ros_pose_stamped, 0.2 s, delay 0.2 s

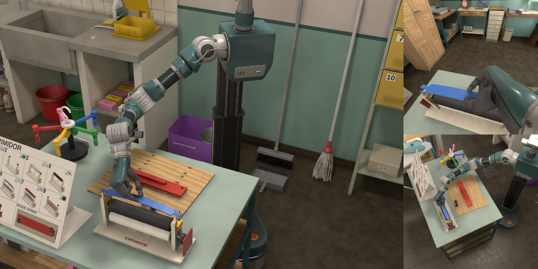R 591 -518 186, 36 48 -80, 77 -64 -4, 5, tips 15 32 123, 16 59 124, 7 45 63, -10 43 56, -22 42 51. Base. Camera 1717 -585 1171, -81 20 -55, 23 97 2
pose: {position: {x: 0.5909, y: -0.5177, z: 0.1861}, orientation: {x: -0.862, y: -0.395, z: -0.279, w: 0.149}}
gripper: {position: 0.0049}
thumb: {thumb_x: 0.0145, thumb_y: 0.0321, thumb_z: 0.1231}
index: {index_x: 0.0159, index_y: 0.0588, index_z: 0.1244}
middle: {middle_x: 0.0069, middle_y: 0.0452, middle_z: 0.0625}
ring: {ring_x: -0.0101, ring_y: 0.0432, ring_z: 0.0559}
little: {little_x: -0.0219, little_y: 0.0419, little_z: 0.0512}
base: {forward: 0.0000, left: 0.0000, turn_left: 0.000}

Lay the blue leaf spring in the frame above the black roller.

pose: {position: {x: 0.5910, y: -0.5172, z: 0.1789}, orientation: {x: -0.863, y: -0.395, z: -0.278, w: 0.149}}
gripper: {position: 0.0000}
thumb: {thumb_x: 0.0167, thumb_y: 0.0430, thumb_z: 0.1197}
index: {index_x: 0.0174, index_y: 0.0476, index_z: 0.1201}
middle: {middle_x: 0.0069, middle_y: 0.0448, middle_z: 0.0631}
ring: {ring_x: -0.0102, ring_y: 0.0434, ring_z: 0.0558}
little: {little_x: -0.0214, little_y: 0.0417, little_z: 0.0514}
base: {forward: 0.0000, left: 0.0001, turn_left: 0.000}
